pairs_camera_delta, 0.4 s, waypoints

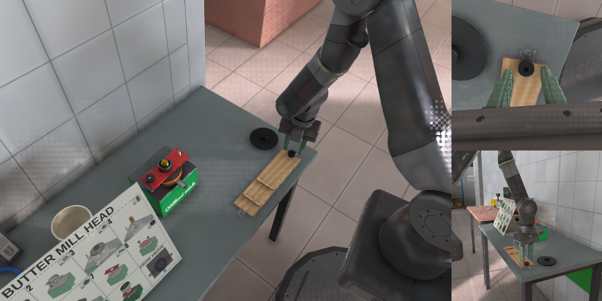R 212 -9 1068, -3 62 78, 93 30 -21, 36. Base. Camera 868, 3 -62 -78

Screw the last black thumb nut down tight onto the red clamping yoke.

position x=-1 y=+13 z=+17 rotation rx=-0.1 ry=+0.3 rz=+0.3 | base forward=+0 left=+0 turn_left=+0.0
